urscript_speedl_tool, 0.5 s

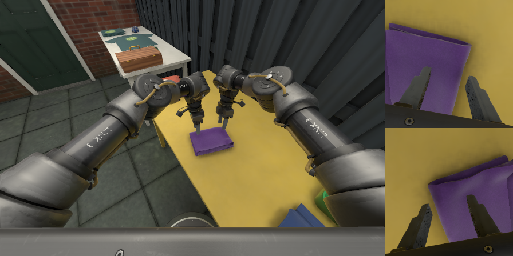R 172 554 499, -3 98 -21, 21 -20 -96, 50. L 26 555 463, 11 98 -19, -21 21 95, 50. Base. Camera 1418, 0 76 65, 100 0 0

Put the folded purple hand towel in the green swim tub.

speedl(in_tool([-0.002, -0.009, 0.034, 0.00, 0.00, 0.00]), a=5) # right
rq_move(138) # right
speedl(in_tool([0.003, 0.004, 0.032, 0.00, 0.00, 0.00]), a=5) # left
rq_move(138) # left
set_base([0.000, 0.000, 0.000])
